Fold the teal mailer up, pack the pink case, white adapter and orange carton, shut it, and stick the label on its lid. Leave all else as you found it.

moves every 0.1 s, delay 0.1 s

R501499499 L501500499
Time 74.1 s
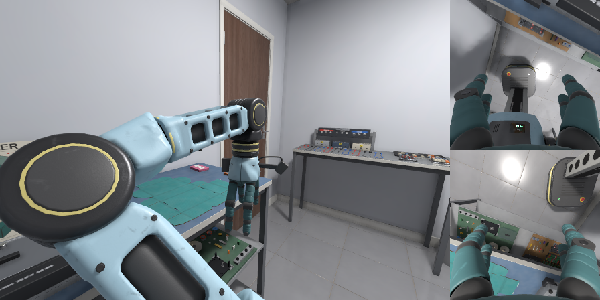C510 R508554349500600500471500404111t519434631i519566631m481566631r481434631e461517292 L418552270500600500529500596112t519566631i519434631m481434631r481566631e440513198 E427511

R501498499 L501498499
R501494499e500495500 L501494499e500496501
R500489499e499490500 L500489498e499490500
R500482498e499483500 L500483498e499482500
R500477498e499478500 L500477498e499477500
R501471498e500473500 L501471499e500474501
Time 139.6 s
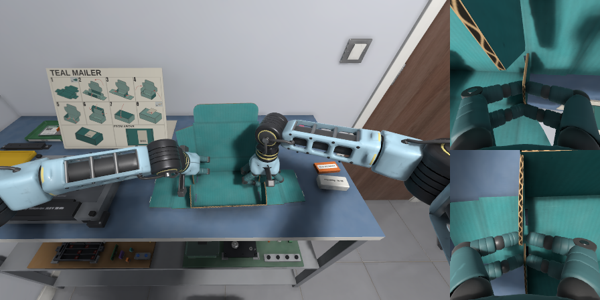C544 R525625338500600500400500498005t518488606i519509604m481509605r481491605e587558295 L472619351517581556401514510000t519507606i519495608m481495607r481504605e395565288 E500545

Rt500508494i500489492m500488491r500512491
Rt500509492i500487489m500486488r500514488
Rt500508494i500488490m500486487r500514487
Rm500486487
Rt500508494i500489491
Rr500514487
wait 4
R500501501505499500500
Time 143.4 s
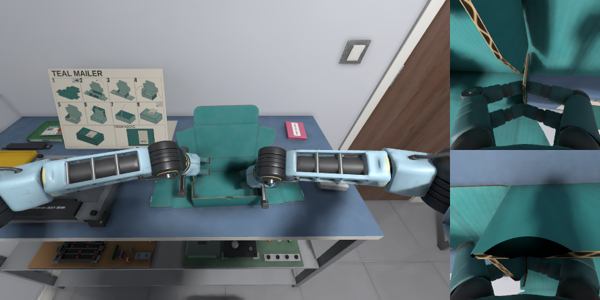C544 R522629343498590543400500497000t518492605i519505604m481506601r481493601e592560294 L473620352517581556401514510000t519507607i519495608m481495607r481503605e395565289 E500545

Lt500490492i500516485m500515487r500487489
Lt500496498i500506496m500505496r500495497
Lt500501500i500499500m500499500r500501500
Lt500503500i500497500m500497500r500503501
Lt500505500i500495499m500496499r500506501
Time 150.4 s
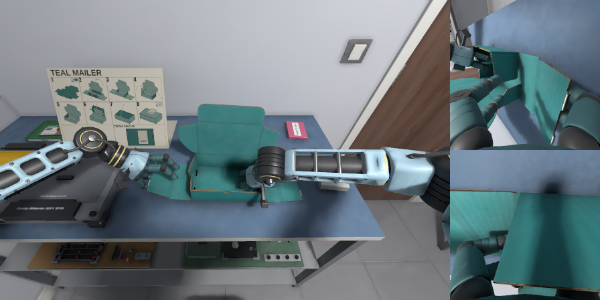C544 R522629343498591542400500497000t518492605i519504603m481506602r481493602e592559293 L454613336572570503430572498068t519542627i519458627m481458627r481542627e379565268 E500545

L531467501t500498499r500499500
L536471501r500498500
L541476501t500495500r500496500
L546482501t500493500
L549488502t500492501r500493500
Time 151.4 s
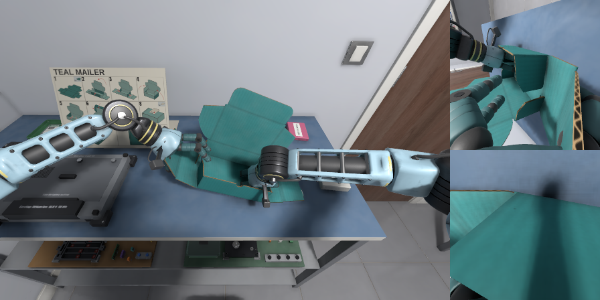C544 R524629343497591541400498497000t518490606i519505602m481504600r481489607e596559293 L480598338569572503428569497080t519554626i519458627m481458627r481553626e391563283 E500545

Lt500482500r500485500
Lt500479500r500483500
Ri500489491m500489492 Lt500478500r500482500
Lt500477500r500482500
Lt500476500r500481500
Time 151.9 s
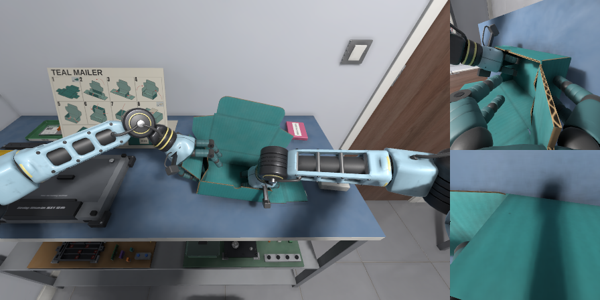C544 R524630343498591540400500496000t518490605i519504602m481505602r481490606e594559292 L485603338569573502427569497075t519549626i519458627m481458627r481547626e393564285 E500545

L515505499t500475499r500481500
Lt500475499r500481500
Lt499475499
Lt499475499r500482499
Lr500482499
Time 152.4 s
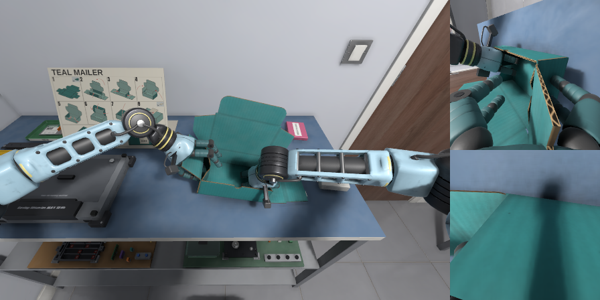C544 R524630343498591540400500496000t518490605i519504602m481505602r481490606e595559292 L485603338568573502427568497071t519545626i519458627m481458627r481543627e393564285 E500545

Lt500475498
Lt500475498
L510504499
L499504498t500475498
L488504498
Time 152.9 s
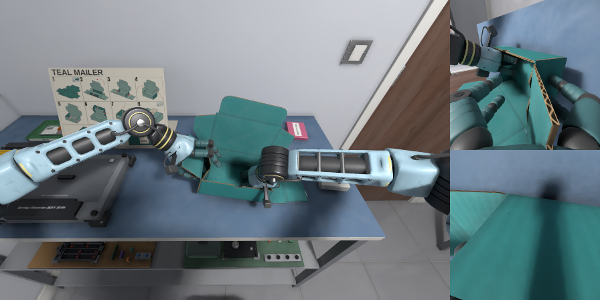C544 R524630343498591540400499496000t518490605i519504602m481505602r481490606e595559292 L485603338568573502427568497068t518542627i519458627m481458627r481540627e393564285 E500545

L480504498r500489499
L472506498t500485497r500495499
L468508498t500494498r500508500
L466512497t500502500r500513501
L466513497t500507501r500513501
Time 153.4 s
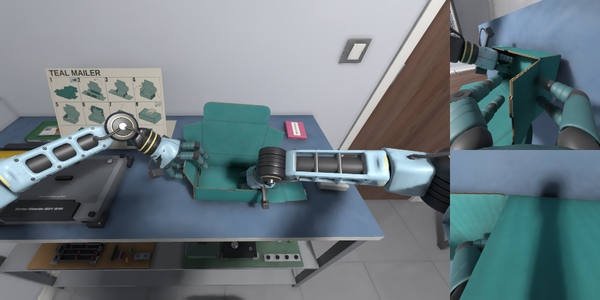C544 R522631342498591540400499496000t518491605i519505603m481505603r481491606e592559292 L475604337571570502430571498048t518522625i519458627m481458627r481528626e385565278 E500545

L466515497t500510501r500509500
L467517498t500511501
L468518498t500511501
L468518498t500509501
Rt500508493m500488490r500517485 L467514498t500506500
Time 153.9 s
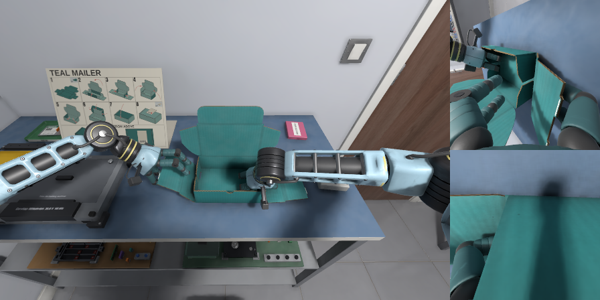C544 R522631342499591541400500496000t518491605i519505603m481505603r481491605e592559292 L461611336572569503431572498061t518535627i519458627m481458627r481541627e380566270 E500545

L464509498
L461498498t500502500
L460487498
L460476498
L461468498
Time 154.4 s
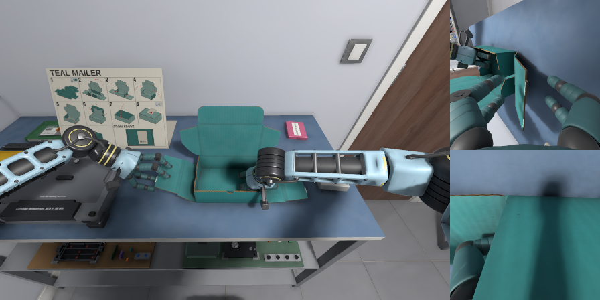C544 R523631342499591541400500497000t518491605i519505603m481505603r481491606e592559292 L446613336572570503431572498067t518542627i519458627m481458627r481542627e376565264 E500545

L469472498
L481482498
L493492499
hold
hold
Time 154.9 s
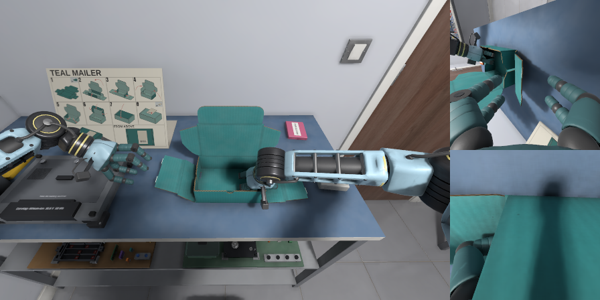C544 R523631342499591541400500497000t518491605i519505603m481505603r481491606e592560293 L435603335572570503430572498068t518542627i519458627m481458627r481542627e374561260 E500545

hold
hold
hold
L499501499
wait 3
R498505499502500501500 L514505505500501500500
R499504500504500501500 L528510511500502500500
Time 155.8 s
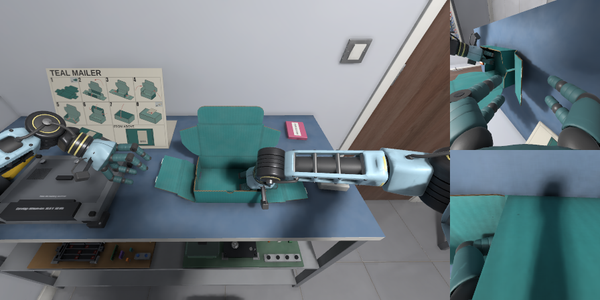C544 R523631342499591541400500497000t518491605i519505603m481505603r481491606e592559292 L435603335572570503430572497068t518542627i519458627m481458627r481542627e374561260 E500545

R499503501505500501500e502509498 L539514515500503500500e516509530
R500503502505500500500 L542515516500503500500
R500504503505500500500e502512497 L539511512
R500505503505500500500e501513497 L534506508
R500508503e502515496 L529501504
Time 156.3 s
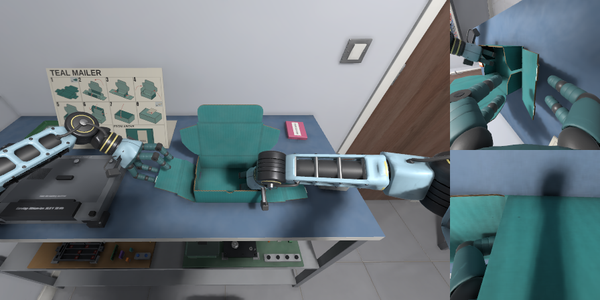C544 R523630343499589545400500497000t518491605i519505603m481505603r481491606e592561292 L450608341572570499430572500068t518542627i519458627m481458627r481542627e380564270 E500545

R499511503t501508494i500488489m500488489r500517485e500515497 L525499502
Rt501508493i500489490m500488490r500517484 L517499501
R498512502
L503500502
hold
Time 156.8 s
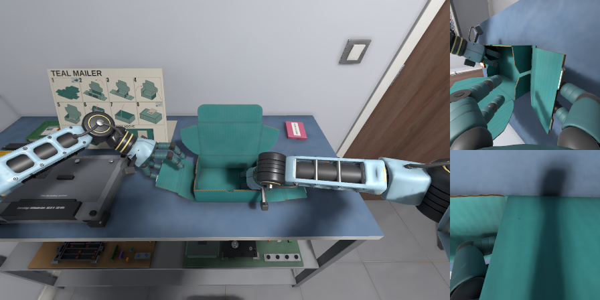C544 R523631344499589546400500497000t518491605i519505603m481505603r481491606e593565292 L458608342572570500430572500068t518542627i519458627m481458627r481542627e382566275 E500545

hold
R498512503
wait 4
L499502503
hold
L499502503
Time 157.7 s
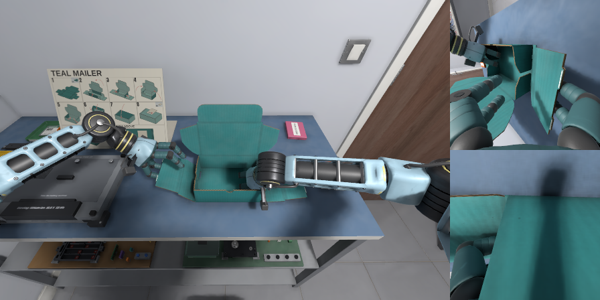C544 R522630344499589546400500497000t518491605i519505603m481505603r481491606e592565292 L458608342572570500430572500068t518542627i519458627m481458627r481542627e382566276 E500545

hold
hold
R498512503503500500500 L508492502500501500500
R498513503504500500500 L518483503
L529476502
R498513504504500501500 L536475502
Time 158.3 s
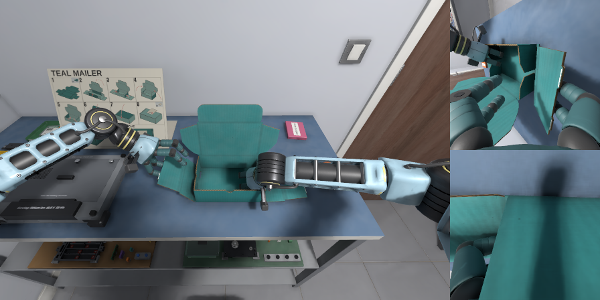C544 R523630344499588547400501496000t518491605i519505603m481505603r481491606e593565292 L461605343572570499430572501068t518542627i519458627m481458627r481542627e383565277 E500545

L541480502
L544485502
L546493502
L545501501
L541513502
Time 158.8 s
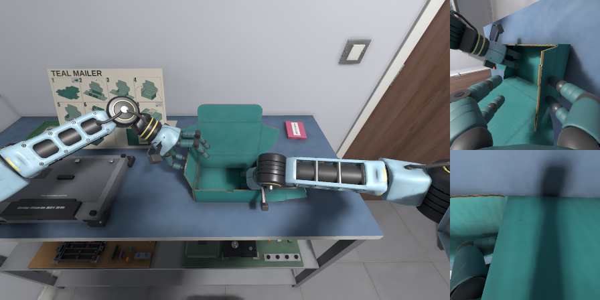C544 R522630344498588548400500496000t518491605i519505603m481505603r481491607e593565292 L478598343571570499430571501068t518542627i519458627m481458627r481542627e389564284 E500545

L534522502t500499500
L522520502
hold
hold
hold
